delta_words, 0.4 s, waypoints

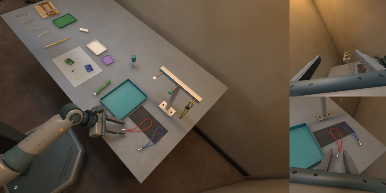R -35 763 250, 70 71 6, 9 0 -100, 38. L -226 291 626, 86 7 -50, -50 28 -82, 128. Camera 798, 8 87 49, 100 -10 0

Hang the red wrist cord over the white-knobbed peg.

R right 4 down 22 tipaway 0 L right 0 tipaway 0
